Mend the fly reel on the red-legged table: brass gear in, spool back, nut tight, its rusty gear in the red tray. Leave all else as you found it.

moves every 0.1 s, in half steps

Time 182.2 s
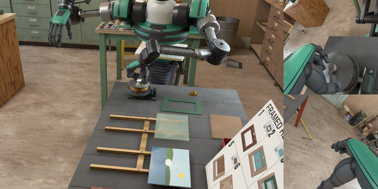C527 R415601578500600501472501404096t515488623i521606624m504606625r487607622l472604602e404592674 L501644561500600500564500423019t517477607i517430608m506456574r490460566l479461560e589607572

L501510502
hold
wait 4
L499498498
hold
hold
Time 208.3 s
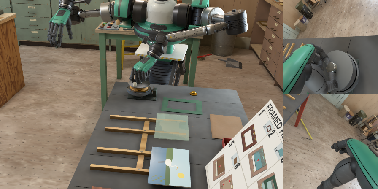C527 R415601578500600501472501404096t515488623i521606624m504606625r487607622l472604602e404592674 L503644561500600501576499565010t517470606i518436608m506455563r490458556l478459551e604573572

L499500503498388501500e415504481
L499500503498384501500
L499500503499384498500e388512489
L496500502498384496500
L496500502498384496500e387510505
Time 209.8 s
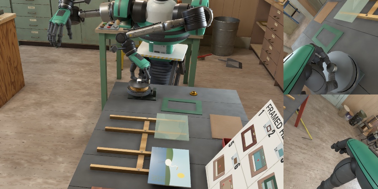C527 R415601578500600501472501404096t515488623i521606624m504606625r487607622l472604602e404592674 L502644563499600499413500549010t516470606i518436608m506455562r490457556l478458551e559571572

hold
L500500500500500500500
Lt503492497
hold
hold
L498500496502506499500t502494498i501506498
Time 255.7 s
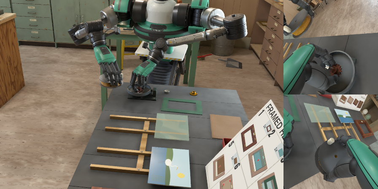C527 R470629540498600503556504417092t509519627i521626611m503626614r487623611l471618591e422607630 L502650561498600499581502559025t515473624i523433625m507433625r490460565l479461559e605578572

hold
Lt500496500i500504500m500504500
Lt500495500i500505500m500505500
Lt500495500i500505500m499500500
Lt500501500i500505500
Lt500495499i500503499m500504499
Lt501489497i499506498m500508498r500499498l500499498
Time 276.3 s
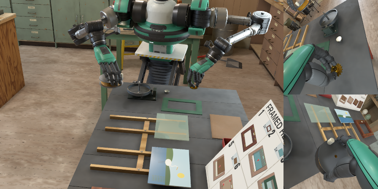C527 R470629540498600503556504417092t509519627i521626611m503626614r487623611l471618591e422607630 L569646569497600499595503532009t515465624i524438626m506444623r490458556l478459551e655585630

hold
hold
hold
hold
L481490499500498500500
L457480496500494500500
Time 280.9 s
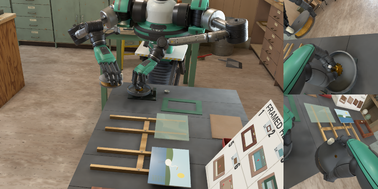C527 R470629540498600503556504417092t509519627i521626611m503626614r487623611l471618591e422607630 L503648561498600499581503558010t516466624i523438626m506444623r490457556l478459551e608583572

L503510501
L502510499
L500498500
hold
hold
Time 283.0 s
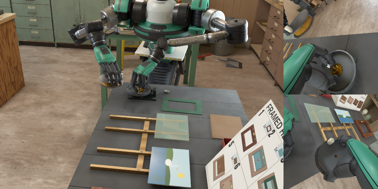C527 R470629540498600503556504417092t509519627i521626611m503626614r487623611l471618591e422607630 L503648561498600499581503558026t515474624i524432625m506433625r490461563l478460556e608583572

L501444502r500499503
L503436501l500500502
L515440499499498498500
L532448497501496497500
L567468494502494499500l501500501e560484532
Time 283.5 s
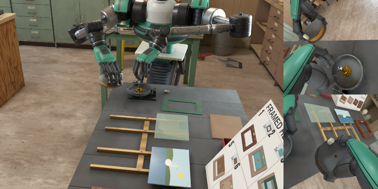C527 R469629540498600503556504417092t509519627i521626611m503626614r487623611l471618591e422607630 L506633560498600499581502559026t515474624i524432625m506433625r490460566l478461559e612577575

L601488490502490499500e593496552
R514500513500490500500 L620500487502488499500e604510569
R531502529500474500500 L624502486501488497500e602512582
R549504549500458500500 L619504489501490497500
R560506563500448500500 L611502491503490496500
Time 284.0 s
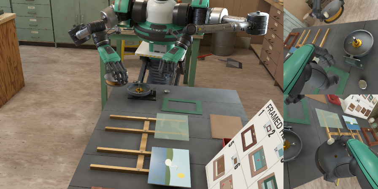C527 R476630546498600503570504428092t509519627i521626611m503626614r487623611l471618591e422608631 L536632557499600499574502567026t515474624i524432625m506433625r490460566l479461559e638578594

R566510569500442500500 L588502494503492496500
R569508570500440500500 L558500494
R566510565500440500500 L529502496502498499500
R559514559500444500500
R539522540502464499500 L502500499
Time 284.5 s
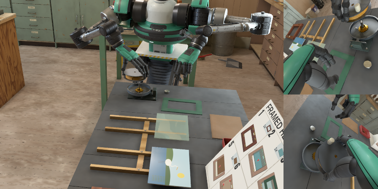C527 R493633563496600500597504474092t509519627i522626611m503626614r487623611l471618591e424612630 L550632556500600500571500570026t515474624i524432625m506433625r490460566l479461559e646581606

R519528519502486499500
R506522506
hold
hold
hold
Li500499500
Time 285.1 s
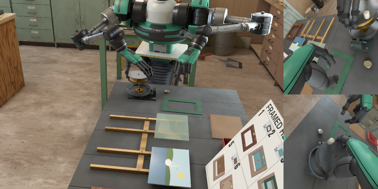C527 R495637566497600501598504480092t509519627i522626611m503626614r487623611l471618591e425614631 L550632556500600500571500570026t515474624i524432625m506433625r490460566l479461559e646581606

Lt500507501i499491502m500506496
Lt500520502i497478502m499518482
R501498502 Lt500531500i494469499m499521465
Lt500530497i493473496m500514462
Lt500520497m501505471
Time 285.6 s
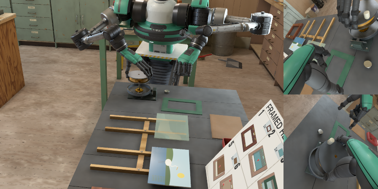C527 R495637566497600501598504480092t509519627i522626611m503626614r487623611l471618591e425614631 L550632556500600500571500570065t515507624i517398625m505456585r490460566l479461559e646581606

Lm501500486
Lm501501494
Li499499500m500501497
hold
Lm500500499
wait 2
R500500500 Lt500492501i500503501
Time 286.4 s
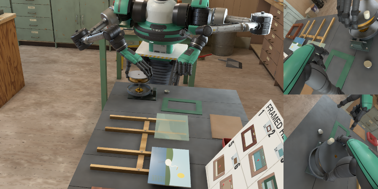C527 R495637566497600501598504480092t509519627i522626611m503626614r487623611l471618591e425614631 L550632556500600500571500570072t515512623i515394624m506457574r490460566l479461559e646581606

R504502498 Lt500486502i500509502
R505506497 Lt500485500i500512502
R504508498 Lt500488494i500514497
R500510500 Lt500489487i500511493
R500510500 Lt501489484i500511487
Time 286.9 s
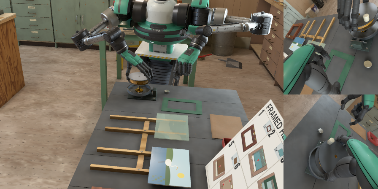C527 R496639566497600501598504480092t509519627i522626611m503626614r487623611l471618591e426615631 L550632556500600501571500570039t515489615i515414620m506457574r490460566l479461559e646581606

R500510500 Lt501491488i501511485
R500508500 Li501510490
R500508500 Lt500497498i501508495
R500510500 Lt500495499i500503499
R500510500 Lt500498499i500501499
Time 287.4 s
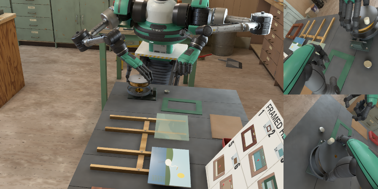C527 R496642566497600501598504480092t509519627i522626611m503626614r487623611l471618591e426616631 L550632556500600500571500570024t516480606i517427608m506457574r490460566l479461559e646581606

R500510500 Lt500496499i500503499m500500499r500500499l500500499
R500510500 Lt500499500i500501500m500500501r500500501l500500501
R500510500 Li500503500m500500499r500500499l500501500
R498508501 Li500499501m500500501r500500501l500500501
R498508501 Lt501499500
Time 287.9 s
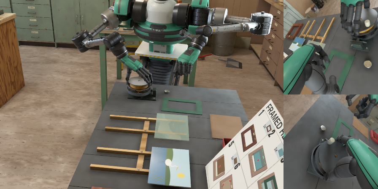C527 R496645566497600501598503480092t509520627i522626611m503627614r487623611l471618591e426617632 L550632556500600500571500570021t516478606i517429608m506457574r490460566l479461559e646581606

R501510502 Li500499500
R500510500
R500510500 Lr500500499
R500510500
R500510500
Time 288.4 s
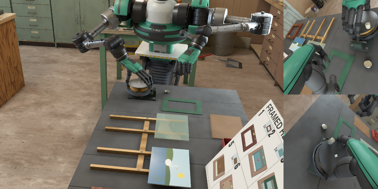C527 R496648565497600501598503480092t509520627i522627611m503626614r487623611l471618591e426618633 L550632556500600500571500570020t517477606i517429607m506457575r490460566l478461560e646581606

hold
R500498500
hold
hold
hold
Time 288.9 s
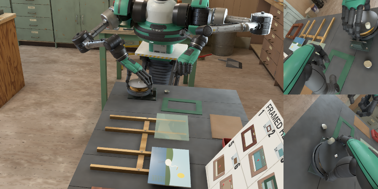C527 R496648565497600501598503480092t509520626i522627611m503626614r487623611l471618591e426618633 L550632556500600501571500570020t517477606i517429607m506457575r490460566l478461560e646581606

hold
hold
R503500501t504507500i500497502m500497501
R504500500t500501500i500500501m500500501
R504500500t500499500i500501499m500501499r500501499l500501499
R505500497t500498500i500501498m500502498r500502498l499502498
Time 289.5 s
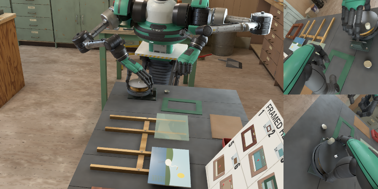C527 R496648565497600501598503480095t510517627i522628611m503627614r487623611l471618591e426618632 L550632556500600500571500570020t517477606i517429607m506457575r490460566l478461560e646581606

R505500497t500498500i500502497m500503497r500503497l499503497
R506498499t500496499i500503497m500503497r500504497l499503497
R506498499t501473493i500501499m500501498l499503497
R506496499t499460486i499497502m501497501r500501500l500501499
R504478498t502461485i499496503m501496502r500499501l501499501
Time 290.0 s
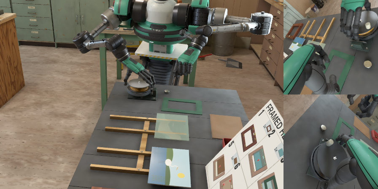C527 R498647565497600501598503480096t510491621i522629609m503629611r487627608l470623586e427618631 L550632556500600500571500570020t517477606i517429607m506457575r490460566l478461560e646581606

R500458500t504478491i499496503
R493442504m500498501
R484440508500504500500
R456448519500526500500t501499499
R425462533500552500500t501499499
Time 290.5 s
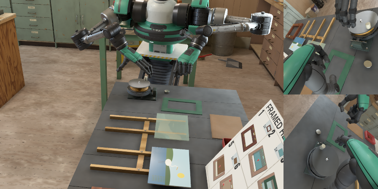C527 R494634566497600501596504472096t514469612i521625611m504626613r487626609l471621588e424613632 L550632556500600501571500570020t517477606i517429607m506457575r490460566l478461560e646581606

R401470543499566498500
R389474547499572498500 L496500505500502500500
R386476549499574498500 L487512514500514500500
R387476548499572498500 L472528528500528500500
R387476548500572500500e462406633 L455546547500548500500
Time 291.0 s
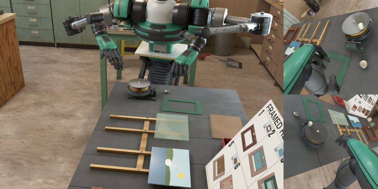C527 R465627579499600500559501419096t515469611i521625611m504626613r487626609l471621588e406603665 L547635559500600501578500562020t517477606i517429607m506457575r490460566l478461560e646581604

R387476548502572499500 L443560559500560500500
R391478546499570498500 L452566550500552500500
R401480543499564498500 L468564533501534502500
R427484534500548500500 L484558517501516502500
R455490522500530500500 L495548507
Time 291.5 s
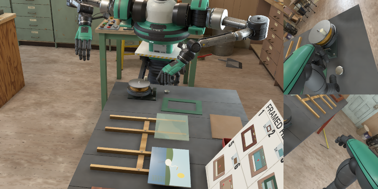C527 R438621590500600500503500400096t515469611i521625611m504626613r487626609l471621588e407571694 L537652570501600501596499529020t517477606i517429607m506457575r490460566l478461560e639584595

R477494508 L499528503
R492498502503504501500
hold
R500500500500500500500
R500500500 L500498500
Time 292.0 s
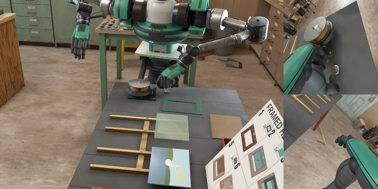C527 R435621591500600500497500400096t515469611i521625611m504626613r487626609l471621588e408569696 L536655570500600501596499529020t517477606i517429607m506457575r490460566l478461560e639586595

hold
L500502500
L497514499
L497526499
L500530500
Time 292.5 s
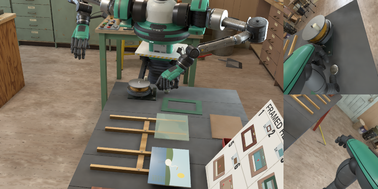C527 R435621591500600500497500400096t515469611i521625611m504626613r487626609l471621588e408569696 L536658570500600501596499529020t517477606i517429607m506457575r490460566l478461560e638586594

L501528502
L500516500
hold
hold
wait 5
Lt500495500i500505500
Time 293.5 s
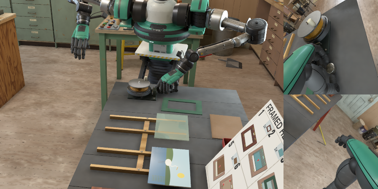C527 R435621591500600500497500400096t515469611i521625611m504626613r487626609l471621588e408569696 L536662570500600501596499529020t517477606i517429607m506457575r490460566l478461560e638588593

hold
Li500505500
Li500505500
Lt500499500i500505500
Li500499500
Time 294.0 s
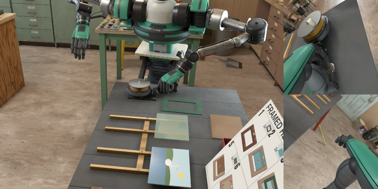C527 R435621591500600500497500400096t515469611i521625611m504626613r487626609l471621588e408569696 L536662570500600501596499529012t517473606i518436608m506457575r490460566l478461560e638588593

Lt500500499i500501499m500500499l500500499
Lt501497499i501504498m500500497r500500498l501500498
Lt500495498i501507497r500500497l501500497
Lm500500497r500500497
Lt500494498i501507498m500500497r500500497l501500497
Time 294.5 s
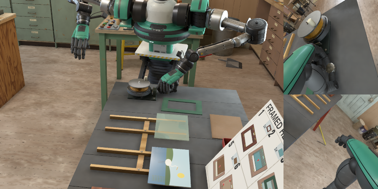C527 R435621591500600500497500400096t515469611i521625611m504626613r487626609l471621588e408569696 L536662570500600501596499529010t517471606i518436607m506457571r490460563l479461557e638588593

Lm500500497r500500497
Lm500500497r500500497l500500498
Lt501495498m500500497r500500497l500500498
hold
L500488500m500500497r500499498l500499498
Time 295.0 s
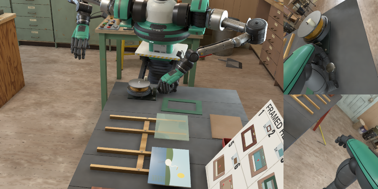C527 R435621591500600500497500400096t515469611i521625611m504626613r487626609l471621588e408569696 L536662570500600501596499529010t518471606i518436608m506457567r490460559l479460553e638588593

L500466500
L501442497e508476507
L502424499m500499498r500499499l500499499
L493416499
L483418498500498500500
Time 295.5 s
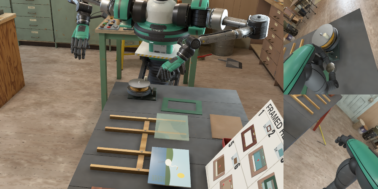C527 R435621591500600500497500400096t515469611i521625611m504626613r487626609l471621588e408569696 L535644569500600500596500529010t518470606i518436608m506456563r490459557l478459552e640583595

L475436495500480500500m500499499r499499499l500499499
L475462495499450498500
L474480493499428498500
L470488491500420500500e443486449
L465492489500418500500e422484435
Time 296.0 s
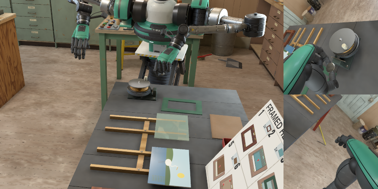C527 R435621591500600500497500400096t515469611i521625611m504626613r487626609l471621588e408569696 L528636568500600501567499574010t518470606i518436608m506455562r490458556l478458551e632579587

L459496490498418501500e401486428
L457500491497418499500e386492429
L460498492499418498500e373494440
L460500494499418498500e373500452
L461502496499418498500e373504465
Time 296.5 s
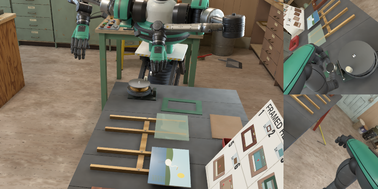C527 R435621591500600500497500400096t515469611i521625611m504626613r487626609l471621588e408569696 L517635566499600501497499600010t518470606i518436608m506455562r490458556l478458551e603577571

L460502494499418498500e376480480
L460500492499418498500e377450495
L460500492499418498500e385436509
L460500492499418498500e390446520
L465500494500424500500e409470521
